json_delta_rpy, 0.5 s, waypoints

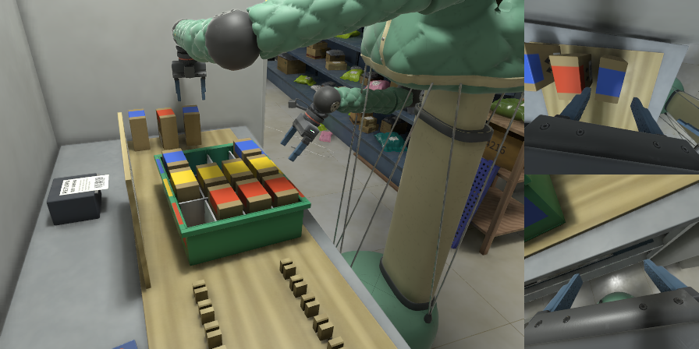R 382 -100 37, 57 0 -82, 0 -100 0, 110. L 696 -268 180, 0 1 -100, -100 -3 0, 72. Base. Camera 681 1011 597, -16 -85 -50, -98 17 2

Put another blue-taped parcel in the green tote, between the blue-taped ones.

{"right": {"position": {"x": -0.1, "y": 0.9, "z": 0.2}}, "left": {"position": {"x": 6.1, "y": -13.1, "z": -17.4}, "rotation": {"roll": -0.1, "pitch": -0.6, "yaw": 1.7}}}
